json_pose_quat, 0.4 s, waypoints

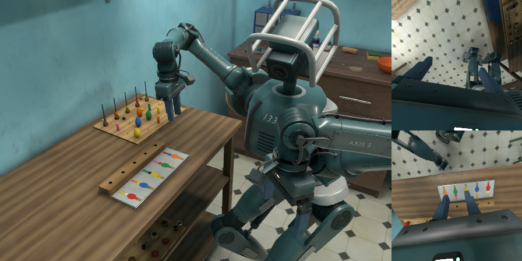R 356 -146 261, -7 8 -99, 69 72 1, 36. L 270 379 281, 0 0 -100, 0 -100 0, 110. Base. Camera 611 828 822, -27 -80 -53, -94 33 -2
{"right": {"position": [0.356, -0.146, 0.261], "rotation": [0.045, -0.373, -0.927, -0.024], "gripper": 0.036}, "left": {"position": [0.270, 0.379, 0.281], "rotation": [0.001, 1.000, 0.001, 0.001], "gripper": 0.110}, "base": [0.000, 0.000, 0.000]}

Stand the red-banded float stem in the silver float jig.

{"right": {"position": [0.360, -0.229, 0.238], "rotation": [0.066, -0.607, -0.790, -0.055], "gripper": 0.026}, "left": {"rotation": [0.000, 1.000, 0.001, 0.001]}}
